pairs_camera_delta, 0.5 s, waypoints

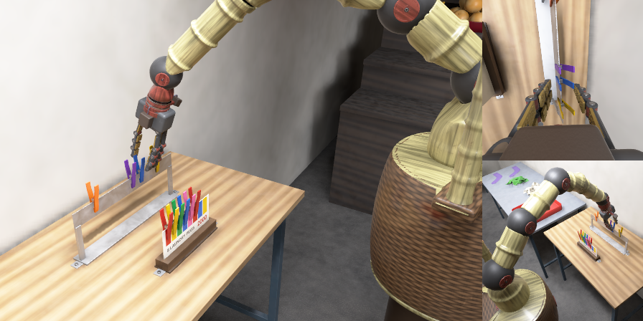R -274 -11 1343, -32 75 58, -81 -54 24, 50. Camera 819, 3 -89 -46

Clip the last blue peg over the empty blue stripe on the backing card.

position x=+0 y=+1 z=+1 rotation rx=+0.0 ry=+0.0 rz=+0.1 grip=-50
